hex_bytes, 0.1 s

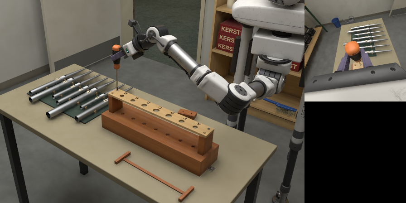R -132 613 1386, -71 58 41, 51 1 86, 33. Base. Camera 933, 1 51 86, 100 -1 0

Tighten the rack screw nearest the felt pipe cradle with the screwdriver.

7F67FB7FF76680A868FED800800800
